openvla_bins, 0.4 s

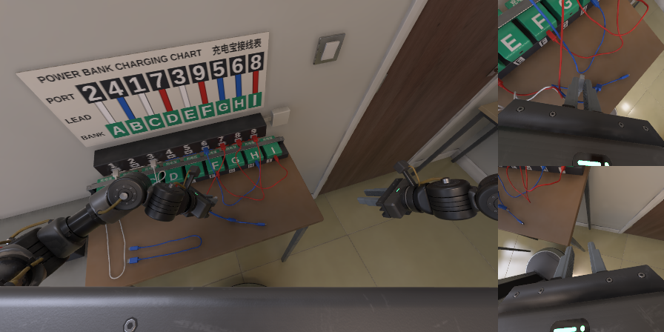R 350 92 671, -40 10 91, 73 -57 38, 27. L -121 109 722, 38 12 92, 79 48 -39, 11. Base. Head 0 56. Camera 771, 0 -56 -83

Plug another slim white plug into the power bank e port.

128 128 128 128 128 128 63 111 125 133 128 96 78 0 128 128 128 128 128
